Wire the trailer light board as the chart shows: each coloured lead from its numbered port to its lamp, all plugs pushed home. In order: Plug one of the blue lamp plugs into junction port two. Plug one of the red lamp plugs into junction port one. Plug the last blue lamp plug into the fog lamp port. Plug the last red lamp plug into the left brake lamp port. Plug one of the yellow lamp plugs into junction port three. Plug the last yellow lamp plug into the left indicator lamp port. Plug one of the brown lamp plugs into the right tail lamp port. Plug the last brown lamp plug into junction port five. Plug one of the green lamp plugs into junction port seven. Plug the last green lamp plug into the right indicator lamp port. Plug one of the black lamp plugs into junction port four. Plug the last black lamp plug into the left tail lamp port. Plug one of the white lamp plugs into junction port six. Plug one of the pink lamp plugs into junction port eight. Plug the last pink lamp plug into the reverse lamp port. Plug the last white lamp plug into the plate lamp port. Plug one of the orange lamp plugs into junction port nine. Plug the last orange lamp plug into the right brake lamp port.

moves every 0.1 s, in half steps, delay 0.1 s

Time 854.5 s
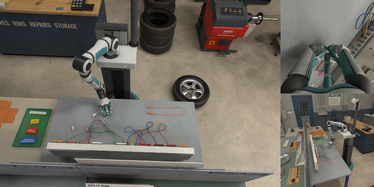C557 R444876441529572437470444423013t500484646i514496647m508512646r492511646l486495647e415733458

Rt500489500i511496500m507510500r492510501l489497500
Rt500490501i511496500m507510500r493510501l489496500
Rt500492501i510497500m507509500r494508501l490497500
hold
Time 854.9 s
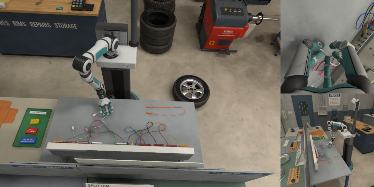C557 R444876441529572437470444423040t500471646i526491646m516522646r484523646l474492646e415733458

hold
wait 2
R498498501t500498501
Rt500497501
R498496501
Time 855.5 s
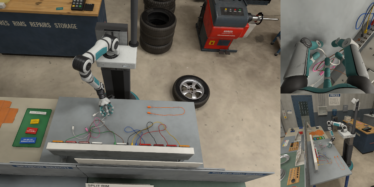C557 R443876441529572437470444423049t500468646i531490646m520527646r481526647l469490646e415732458

hold
R501494502
R501492502
R500488503t500501500
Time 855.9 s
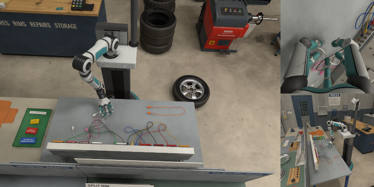C557 R444875441529572437470444423051t500466647i531490646m520527646r481526647l469490646e415731458

R500482503
R498468501
R500458500
R500470503
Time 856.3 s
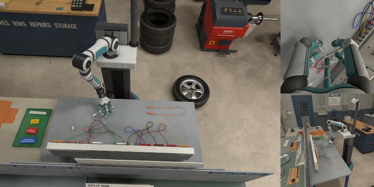C557 R443870441529572437470444423050t500467647i531490646m520527646r481526647l469490646e416724460

hold
hold
hold
hold
R496490501499508498500
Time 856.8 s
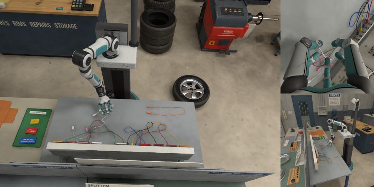C557 R443868441529572437470444423050t500467647i531490646m520527646r481526647l469490646e416723461

R492484499497516500500
R486488499497524500500
R480492499496530498500
R475496498496534498500
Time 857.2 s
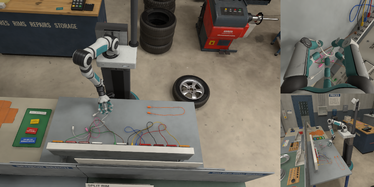C557 R441865441520571432459443429050t500467647i531490646m520527646r481526647l469490646e419723460

R473498502494536500500
R473498505496536501500
R471498506496538501500
R470498505496538501500
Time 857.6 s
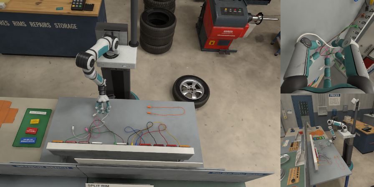C557 R434865441501569427441441444050t500467647i531490646m520527646r481526647l469490646e425726457

R471498506496538501500
R472496508496538501500
R472496511498538501500
R469496510498538501500
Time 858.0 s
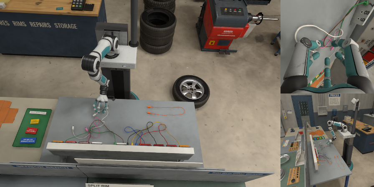C557 R427865442480567428428440465050t500467647i531490646m520527646r481526647l469490646e434727454

R471494512497538503500
R471492512497536503500
R472492514498536501500
R472494514498536501500
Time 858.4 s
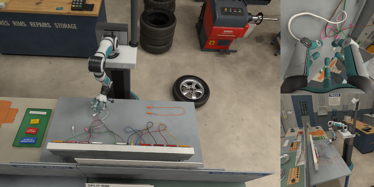C557 R420863445460565435422439487050t500467647i531490646m520527646r481526647l469490646e443726453

R475494514498532501500
R479498510500524500500
R483504504500518500500
hold
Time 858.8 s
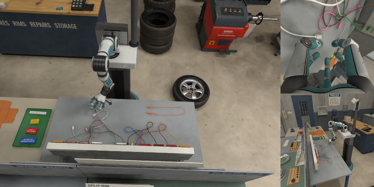C557 R415863447447565445421439504050t500467647i531490646m520527646r481526647l469490646e447725453

R497500503501504502500
R498500501
R500500500500500500500
hold
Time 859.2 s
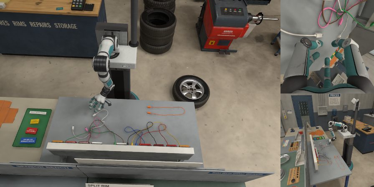C557 R414863447445564447422438506050t500467647i531490646m520527646r481526647l469490646e448725453

hold
R497498503
hold
hold
hold
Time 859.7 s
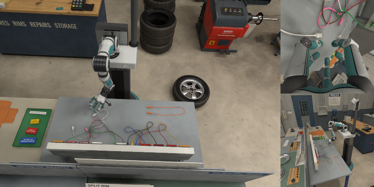C557 R414863447445564447422438506050t500467647i531490646m520527646r481526647l469490646e448725453

R497506490
R496516477
R494528468
R494536468
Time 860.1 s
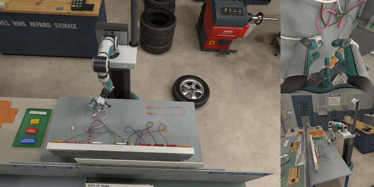C557 R413867442445564447422438506050t500467647i531490646m520527646r481526647l469490646e447728452

R495538478
R497534490t500503500i499500500m499499500r501498500l501500500
R497524497t500502499i498500499r502497499l502500499
R500516500t500508497i490503497m494492497r507491496l510503497
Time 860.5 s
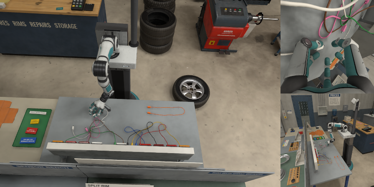C557 R413875439445564447422438506047t500469647i531490646m519526646r482525647l470490646e446735450

R500512503t500503500i498501500m499499500r502498500l502501500
R500508503t500505501i497501501m498497501r502497501l503501501
R501506504t500506502i496501502m497497502r502497502l504501502
R501506504t500509500i492503500m495493500r505493500l507502501
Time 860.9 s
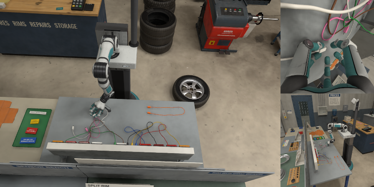C557 R413877439445565447422438506036t500475647i526492647m516522647r485521647l476494646e447737450

Rt500510500i489503500m493491500r507491500l510502501
Rt500500499i493502500m494491500r503495500l499498500
Rt500498499i495502500m497496500r503496500
R500498503t500503499i498501499m498498499r502497499l505498498
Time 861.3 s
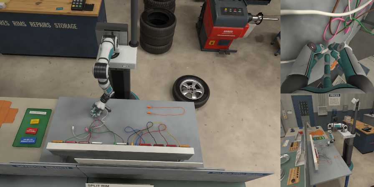C557 R413877439445564447422438506020t500479647i516495647m510513647r490513647l478496647e447738450

R500494503t500516494i485505490m491487490r510486490l521503491
R500486503t500525487i474508481m484478481r517477480l532507482
R497470500t500524484i474508479m484478479r516478478l534505477
R496456498t500523485i481509484m486481482r515480480l531499480
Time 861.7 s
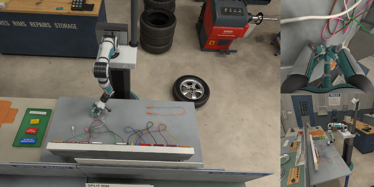C557 R413874439445564447422438506005t500484646i506495641m506506642r495508643l485503644e447735450

R493454498t500520487i484508487m488486486r512482484l527499482
R494460500t500517490i487507491m490489490r510485488l523498486
R497476500
Ri488507491
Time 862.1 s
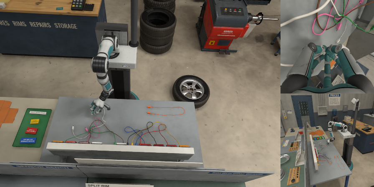C557 R413866438445565447422438506006t500484646i506495641m506506642r495508643l485503644e446726453

Rt500517490i488507491m491489490r509486488l522498487
Ri489507492m491490491r509486489
R498498501t500516490r509487489l521498488
R500496500t500517490i488507491m490489490r510485488l523498487
R512486492498494501500t500519488i486508489m489488488r511484486l525499485
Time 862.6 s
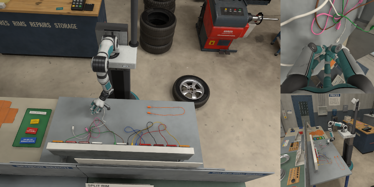C557 R413866438445564447422438506006t500484646i506495641m506506642r495508643l485503645e446726453

R527476482497488503500m489487488
R545476467497484503500l525499484
R562482455497480503500
R572488446497476503500
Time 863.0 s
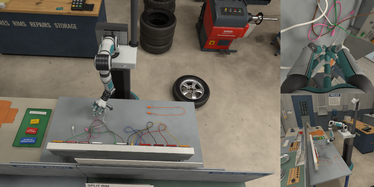C557 R423862431450562439423436498006t500484646i506495641m506506642r495508643l485503645e454722455

R578492441494476502500
R580496439494476502500
R577498439496476501500
R576500438496476501500t500520487i484508487m488486486r512482484l527499482
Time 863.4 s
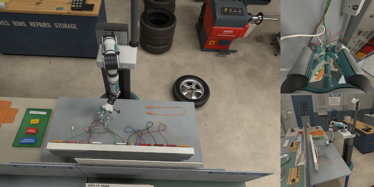C557 R441861417461559429426435486006t500484646i506495641m506506642r495508643l485503645e466722456

R574500436496478501500
R573502435496478501500t500519488i486508489m489487488r511484486l525498484
R570504434496476501500t500521486i483509486m487485485r513481483l528499481
R568506431496476501500t500520488i484508488m488486487r512482485l527499483
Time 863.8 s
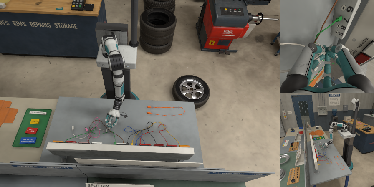C557 R458862401473556422430433476005t500484646i506495641m506505642r496508643l485503645e473725456

R566508430494478500500t500522485i481509484m486484483r514480481l530499479
R558510432494480500500t500525483i478510481m484481480r515478477l532500476
R545510435497484500500t500526482i477511480m484480479r516476476l534500475
R528510447497488500500
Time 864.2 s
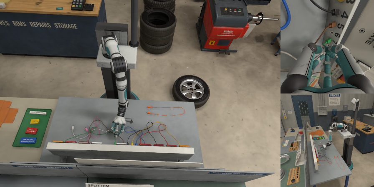C557 R471864386484553417435431468005t500484646i506494641m506504641r496508643l486503644e475730455

R514508459499490498500l533500475
R503504479
Rt500524484i480511482m485484482r513478479l529499478
Rt500521487i482510486m487486486r511481483l526498482
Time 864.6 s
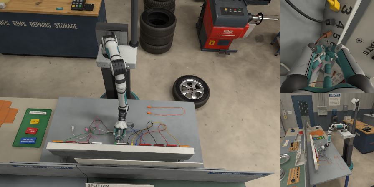C557 R473866380488553416436432466005t500484646i506494641m506504641r497508643l487504644e474733454

Rt500519489i486509489m489489489r509483487l523498486
Rr509483486l523498485
Rt500519488
R500502500496502501500
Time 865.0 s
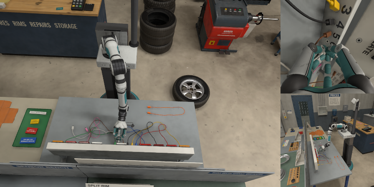C557 R473866380488553416436432466005t500484647i506494641m506504642r497508643l486504644e474733454

R502512499490504501500
R505520496489504502500
R505518493
R505512490
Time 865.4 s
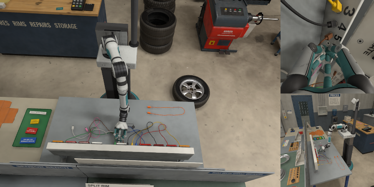C557 R475869378485547413436429472005t500484646i506494641m506504642r497508643l486504644e477740453

R502508490
R499504490
R498500491
R499498493
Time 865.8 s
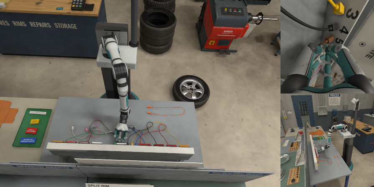C557 R475871376485548413436429472005t500484646i506494641m506504642r497508643l486504644e477742453

R499498493
hold
Rt500521487i484510487m487487487r511482485l526498483
Rt500523485i481510484m485484484r513479481l529499480
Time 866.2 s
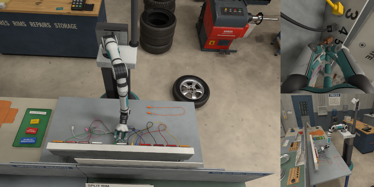C557 R475871375486548413436429472005t500484646i506494641m506504642r497508643l486504644e476742453

Rt500525483i478511481m484482481r514477478l531500477
Rt500527481i477512479m483481479r515476476l533500475
R497500497
R498500494
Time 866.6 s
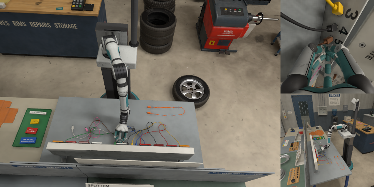C557 R475871375486548413436429472004t500484646i506493641m506503641r498508643l488505643e476742453

R496498493
R497498490
R498500486
R497500481r513475477
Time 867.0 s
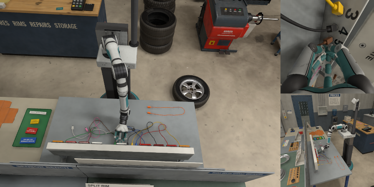C557 R475871374486548413436429471005t500484646i506493641m506503641r499509642l489505643e476742453

R497498479
R496498477l530498477
R496498477
Rt500526482
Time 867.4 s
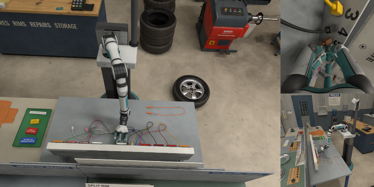C557 R475871373486548414436429471005t500484646i506493641m506502641r499509642l489506643e476743453

R497498487
R498498494
R497496503
R497496505
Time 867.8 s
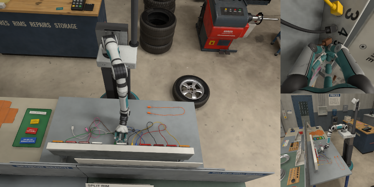C557 R475871373486548413436429471005t500484646i506493641m507502641r499509642l489506643e476742453

R497498508
Rt500525483i479512481m484485482r511476479l528497479
Rt500521487i484511487m487489487r508481485l522496485
Rt500523485i481512484m485486484r510478482l525497482
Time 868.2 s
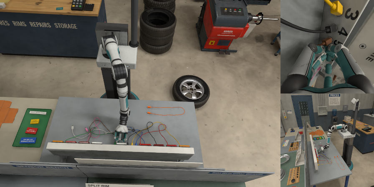C557 R475871373486547413436429472005t500484646i506493641m507502641r500509642l489506643e476742452

Rt500525483i478513481m483484482r511476479l528497479
Rt500527482i477513479m482483480r512475477l530498477
R497498508
hold
Rt500527481
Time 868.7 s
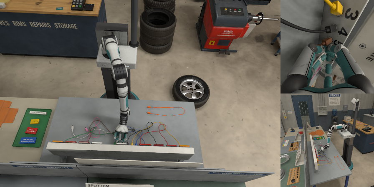C557 R475871373486547413436429472005t500484646i506493642m507502641r500509642l489506643e476742453

Rr512474477
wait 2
R497498505t500524483i479511481m485485482r512478480l527499479
R497496503t500511492i493506493m493496494r503490492l513496491
R497494503t500494498i512499502m506513503r491508502l493491501
R497492503t500487501i521496505m511520506r485515505l483488504
R498490507t500487501m510519506l484489504
